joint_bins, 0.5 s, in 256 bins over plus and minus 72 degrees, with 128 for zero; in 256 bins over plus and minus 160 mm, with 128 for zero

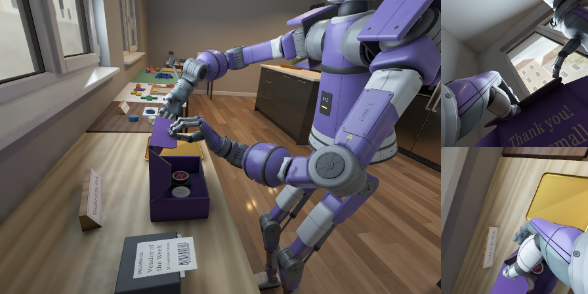R joints 79 53 -78 101 58 -48 153, 567 -137 218, 44 80 -40, 28 -55 -79, 64, tips 15 8 125, 21 86 126, 4 87 125, -11 87 122. L joints 45 19 -75 85 -91 -76 114, 525 11 225, 99 1 -16, -16 0 -99, 0, tips 15 -38 124, 20 -51 126, 4 -52 123, -13 -51 121. Torso joints 497. Camera 535 592 461, -23 -87 -43, -97 21 10

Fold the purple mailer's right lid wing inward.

123 127 128 135 117 126 139 170 128 128 128 128 128 128 128 128 128 127 128 128 130 121 125 107 116 119 144 0 128 128 128 128 128 128 128 128 128 128 128 128 128
